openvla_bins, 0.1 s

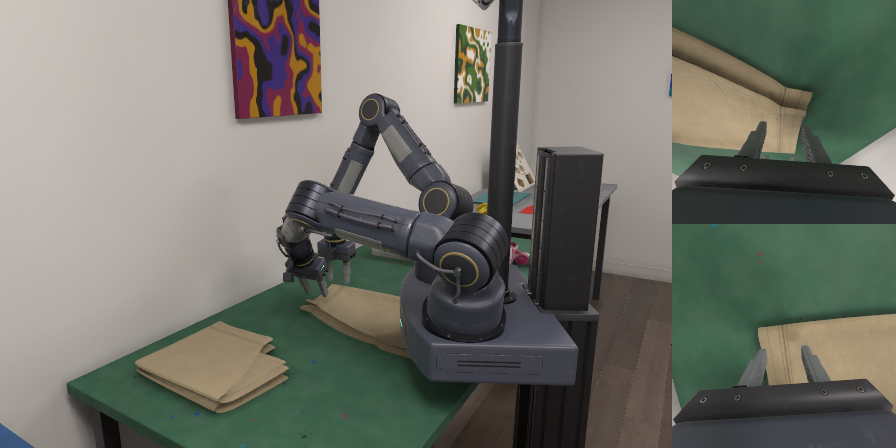R 8 168 1625, 7 94 33, 86 11 -50, 49. L -58 193 1517, 25 75 61, -86 -11 50, 49. Base. Camera 1416, -2 -97 -24

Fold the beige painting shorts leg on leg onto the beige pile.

128 130 129 128 128 128 113 129 130 129 128 128 128 113 128 128 128
